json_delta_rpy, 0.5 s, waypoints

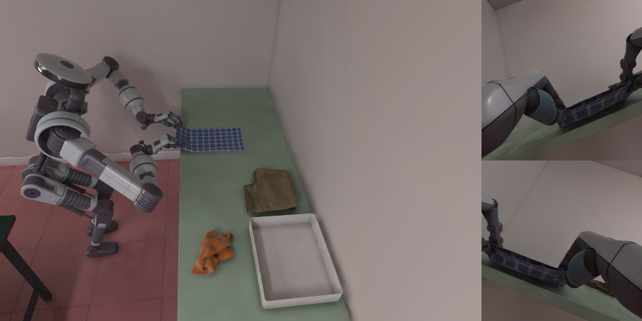R 642 -5 52, 85 13 -50, 52 -10 85, 0, tips 15 48 153, 26 63 155, 6 65 156. L 676 182 50, 76 -39 -52, -53 10 -84, 0, tips 18 -48 154, 26 -64 155, 5 -64 155. Base. Camera 487 -1548 1371, 26 68 -69, 95 -30 6

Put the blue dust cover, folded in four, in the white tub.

{"right": {"position": {"x": 92.5, "y": -21.5, "z": 176.6}, "rotation": {"roll": 3.8, "pitch": 21.6, "yaw": 1.3}, "thumb": {"thumb_x": 8.8, "thumb_y": 27.5, "thumb_z": -10.7}, "index": {"index_x": 2.9, "index_y": -18.8, "index_z": -8.0}, "middle": {"middle_x": 0.2, "middle_y": -11.4, "middle_z": -5.6}}, "left": {"position": {"x": 89.6, "y": -21.9, "z": 175.8}, "rotation": {"roll": 3.8, "pitch": 21.5, "yaw": 1.3}, "thumb": {"thumb_x": 6.3, "thumb_y": -30.7, "thumb_z": -11.6}, "index": {"index_x": 2.9, "index_y": 19.5, "index_z": -7.7}, "middle": {"middle_x": 1.2, "middle_y": 8.4, "middle_z": -4.0}}, "base": {"forward": 0.1, "left": 0.0, "turn_left": 0.0}}
